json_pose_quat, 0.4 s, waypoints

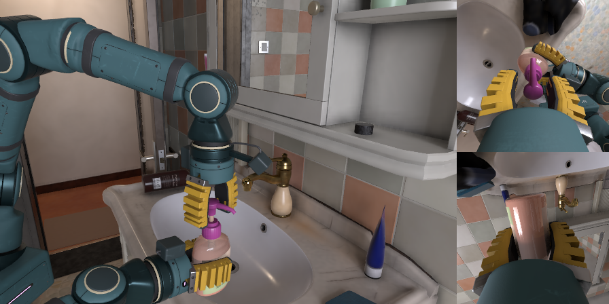R 606 131 130, 55 82 -15, -83 56 -1, 48. L 607 132 223, -1 0 -100, -39 -92 1, 47. Camera 756 -312 481, -25 92 -31, 96 26 0
{"right": {"position": [0.606, 0.131, 0.130], "rotation": [0.576, -0.359, 0.668, 0.305], "gripper": 0.048}, "left": {"position": [0.607, 0.132, 0.223], "rotation": [0.003, 0.979, -0.202, -0.006], "gripper": 0.047}}

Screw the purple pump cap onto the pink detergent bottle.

{"right": {"rotation": [0.576, -0.358, 0.669, 0.305], "gripper": 0.039}, "left": {"position": [0.606, 0.132, 0.193], "rotation": [0.004, 0.979, -0.202, -0.004], "gripper": 0.045}}
